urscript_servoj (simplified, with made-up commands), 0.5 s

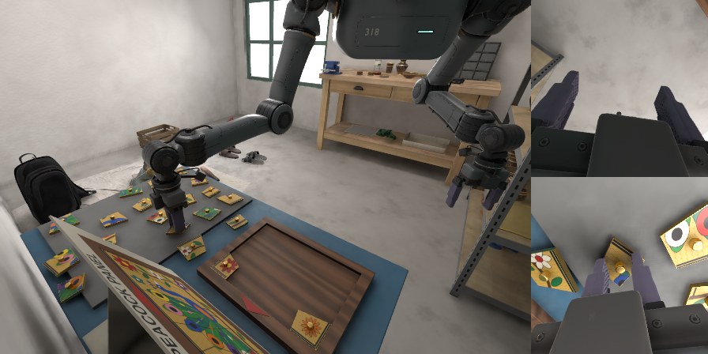R joints 11 10 42 74 -2 -90 -1, 392 -572 33, 0 0 -100, -65 -76 0, 30. L joints -40 -4 3 127 15 -87 -20, 200 276 53, 0 0 -100, 0 -100 0, 94. Torso joints 489. Base. Camera 901 -246 496, -86 -12 -49, -14 99 0
right: servoj([0.1983, 0.1832, 0.7345, 1.2991, -0.0394, -1.5741, -0.0122])
right: rq_move(175)
left: servoj([-0.6978, -0.0677, 0.0571, 2.2154, 0.2643, -1.5130, -0.3511])
left: rq_move(0)
set_torso([0.489])
set_base([0.000, 0.000, 0.0000])

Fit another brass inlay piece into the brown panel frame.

right: servoj([0.1922, 0.1803, 0.7310, 1.3066, -0.0379, -1.5679, -0.0098])
right: rq_move(249)
set_base([0.000, 0.000, 0.0001])
